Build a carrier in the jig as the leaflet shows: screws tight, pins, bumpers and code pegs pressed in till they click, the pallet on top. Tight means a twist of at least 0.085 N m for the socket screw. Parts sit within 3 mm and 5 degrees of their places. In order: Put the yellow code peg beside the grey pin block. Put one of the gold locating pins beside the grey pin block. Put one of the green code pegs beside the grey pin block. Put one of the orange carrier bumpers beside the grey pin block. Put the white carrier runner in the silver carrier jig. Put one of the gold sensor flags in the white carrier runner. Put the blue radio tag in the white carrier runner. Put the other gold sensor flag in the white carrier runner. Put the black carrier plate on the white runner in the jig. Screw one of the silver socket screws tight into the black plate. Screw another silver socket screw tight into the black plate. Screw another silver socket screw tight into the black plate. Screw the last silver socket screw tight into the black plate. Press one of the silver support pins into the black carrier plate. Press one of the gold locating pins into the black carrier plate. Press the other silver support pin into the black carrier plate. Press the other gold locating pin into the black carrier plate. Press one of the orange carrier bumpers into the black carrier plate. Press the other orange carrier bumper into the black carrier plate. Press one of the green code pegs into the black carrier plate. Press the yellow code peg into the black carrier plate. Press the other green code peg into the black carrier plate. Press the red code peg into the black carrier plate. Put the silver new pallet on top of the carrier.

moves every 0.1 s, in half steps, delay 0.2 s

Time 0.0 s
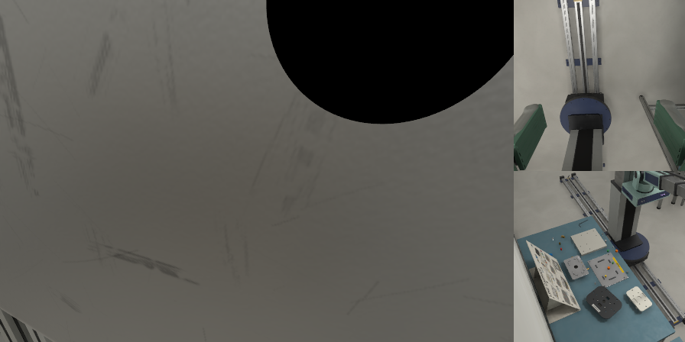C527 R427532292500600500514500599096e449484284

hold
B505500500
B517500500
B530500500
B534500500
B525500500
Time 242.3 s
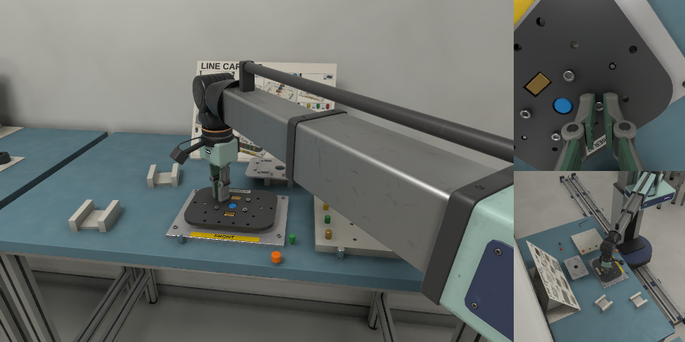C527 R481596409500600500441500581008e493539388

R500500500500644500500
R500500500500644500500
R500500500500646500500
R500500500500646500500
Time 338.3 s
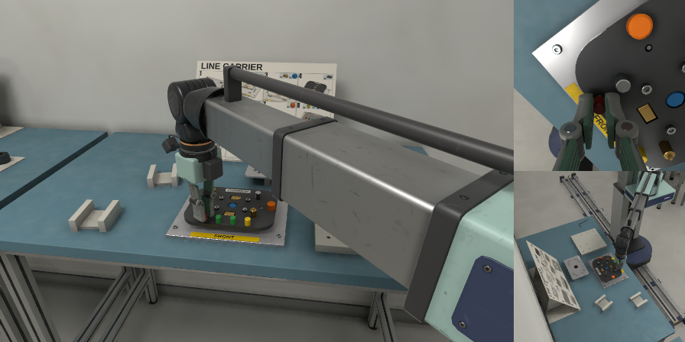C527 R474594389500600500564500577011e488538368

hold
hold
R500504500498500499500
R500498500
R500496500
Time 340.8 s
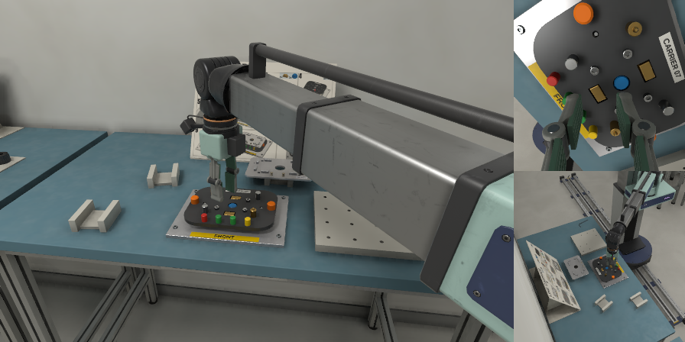C527 R486586400500600500555500583036e497531376

R590500611501464498500
R590502611501464498505
R588504606500466500500
R581506598500466500500
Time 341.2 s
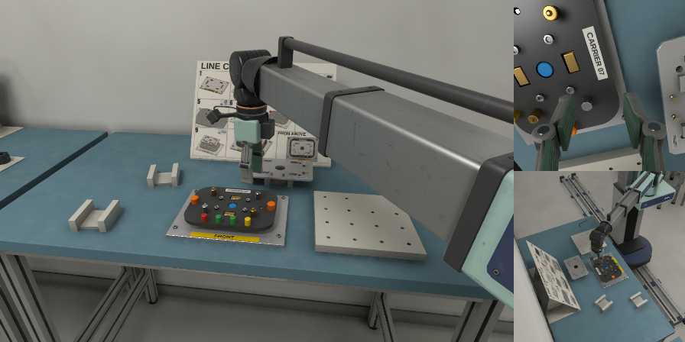C527 R500586418500600500536500593048e509530393

R565510579500472500500
R545514558502480501500
R526512532502488501500
R512508514503494499505
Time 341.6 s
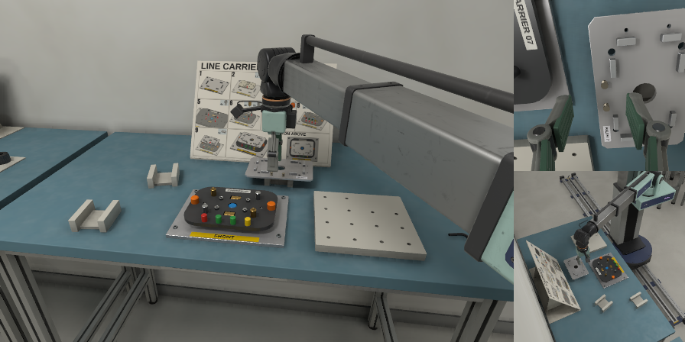C527 R513587434500600499518501598051e520531409

R503504503501498498500
hold
R500500500
hold
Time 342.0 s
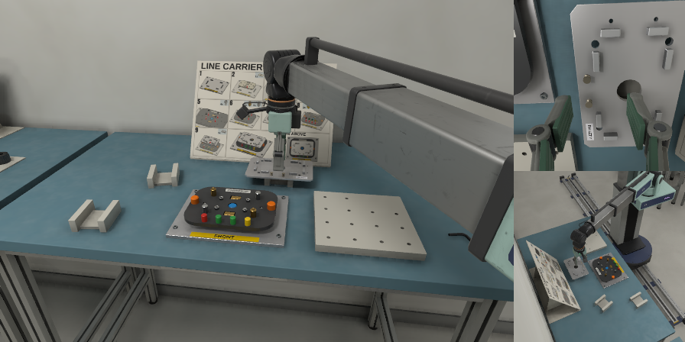C527 R515588437500600500515500599052e523533413

R500500500500500500497
hold
hold
R500510500
R500520500
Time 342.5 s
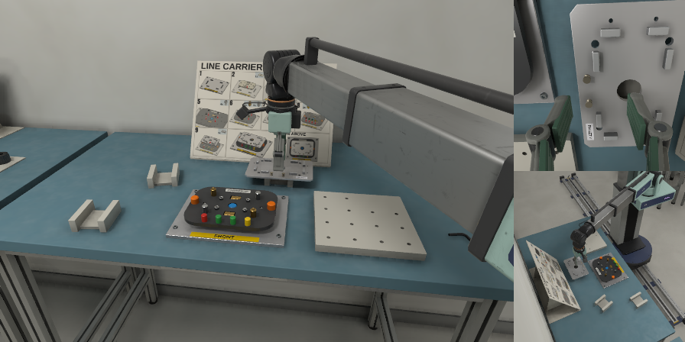C527 R515589437500600500515500599053e523533413

R500530500
R500530500
R500528500
R500524500
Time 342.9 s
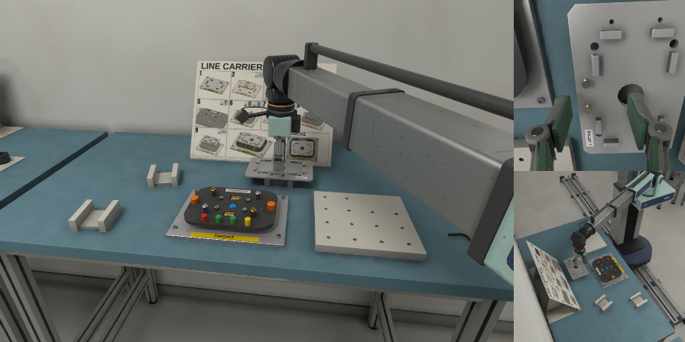C527 R515592437500600500515500599053e523535413

hold
hold
hold
hold
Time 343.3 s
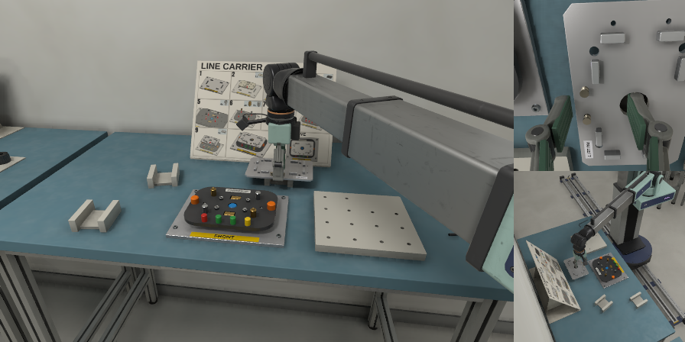C527 R515595437500600500515500599053e523539413

R499500502500500500496
R501500503500500500485
hold
hold
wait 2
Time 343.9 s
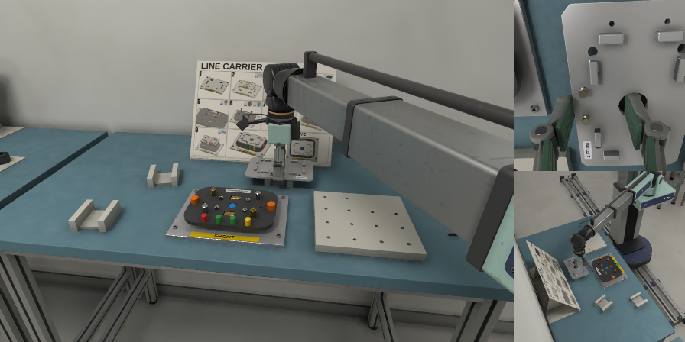C527 R515596437500600500515500599048e523539413

hold
R500484500
R497466497
R484448480
R468444457
R450452427
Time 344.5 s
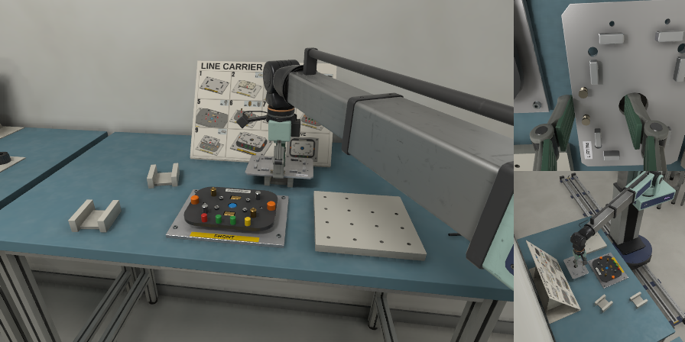C527 R515593437500600500515500599048e523537413

R433468405
R424482391
R419490387
R419496387
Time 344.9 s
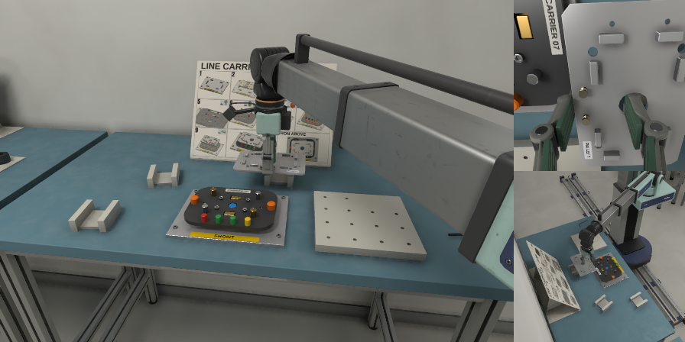C527 R507586425500600500515500599048e517530404

R422500390
R431504400
R442508415
R459514442
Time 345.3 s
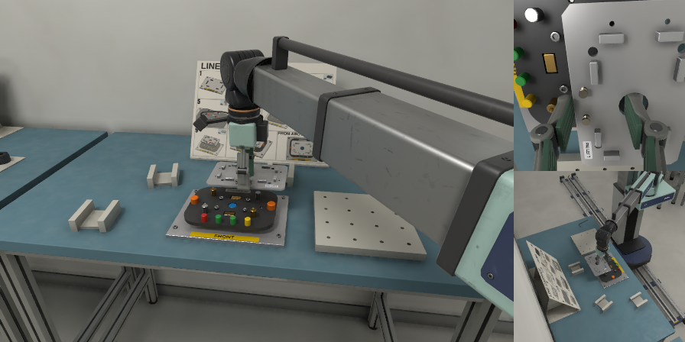C527 R493585406500600500515500599048e506530386

R474518463
R486516481
hold
hold
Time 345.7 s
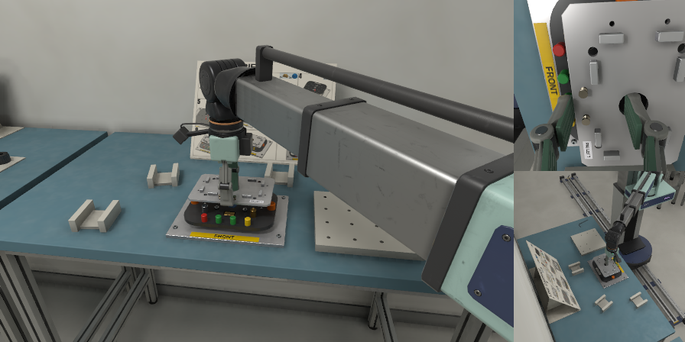C527 R487588396500600500515500599048e499532375

hold
R500504500
R501510498502500501500
R501514498
R501512498
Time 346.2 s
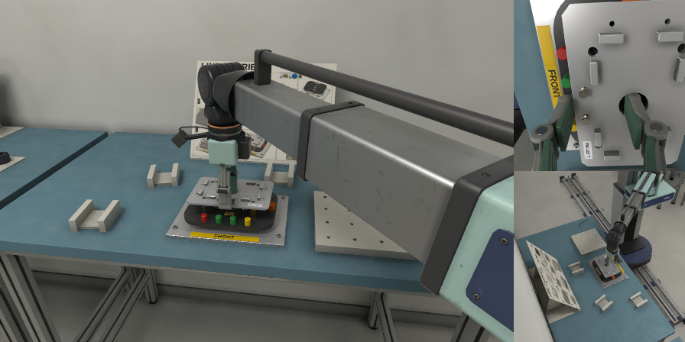C527 R486589396500600500515500599047e499533374

R500512500
R500510500
hold
hold
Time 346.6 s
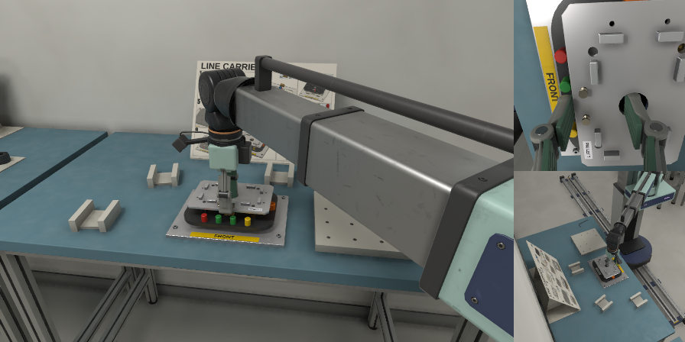C527 R486591395500600500515500599047e499535374

hold
R500500500500500500515
R500500500500500500504
R500498500
hold
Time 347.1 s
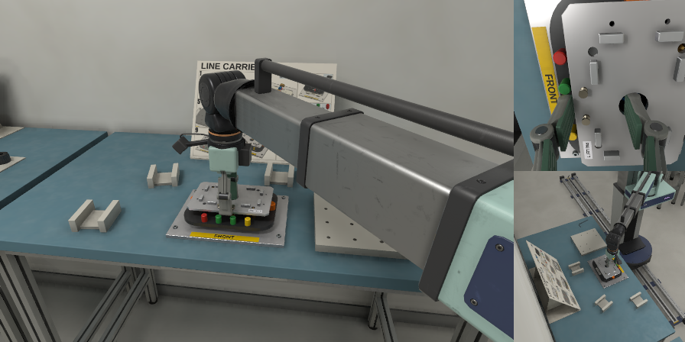C527 R486592395500600500515500599048e499536374

hold
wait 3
R500484500
R500464500500500500507
R500438500
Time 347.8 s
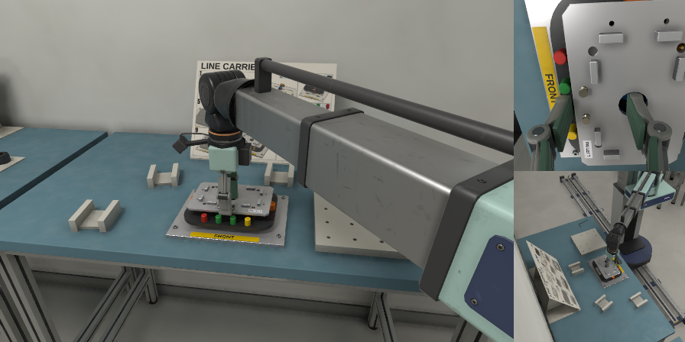C527 R486592395500600500515500599052e499536374

R500420500500500500523
R500408500
R500402500500500500522
R500402500
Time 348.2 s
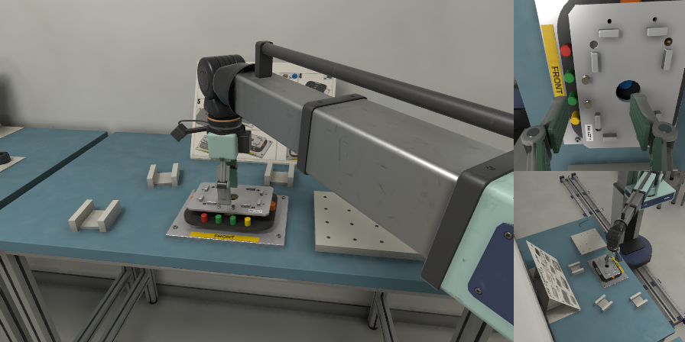C527 R486584395500600500515500599067e499528374

R500408500500500500511
R500422500
R500440500
R500464500
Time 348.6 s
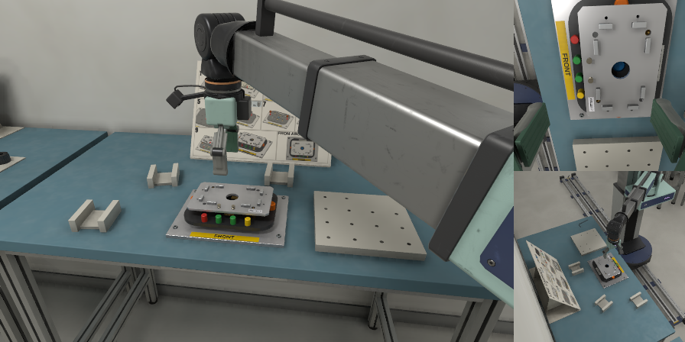C527 R486569395500600500515500599091e499514374

hold
hold
hold
hold
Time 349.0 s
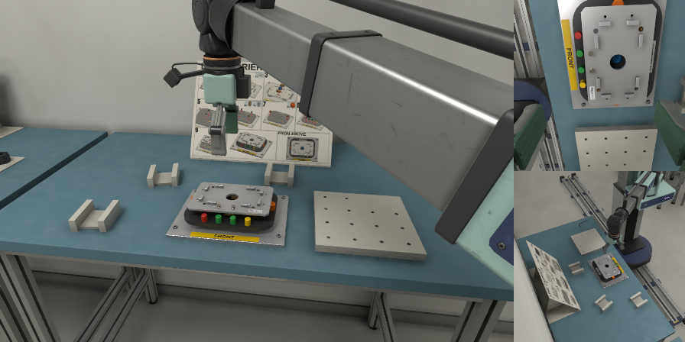C527 R486559395500600500515500599096e499507374

hold
hold
hold
hold
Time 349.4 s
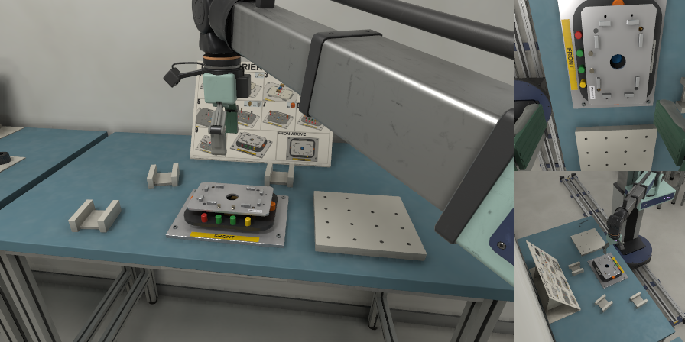C527 R486559395500600500515500599096e499507374

hold
hold
hold
hold
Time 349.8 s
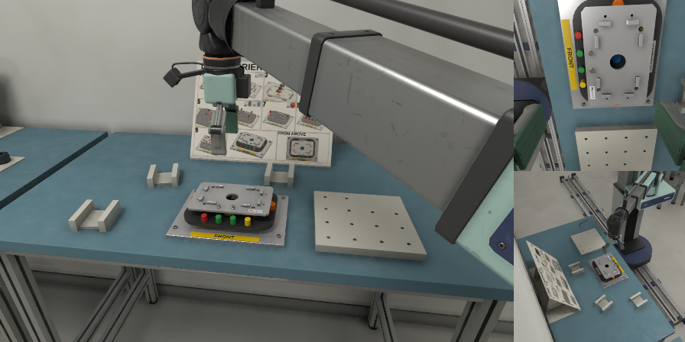C527 R486559395500600500515500599096e499507374

done
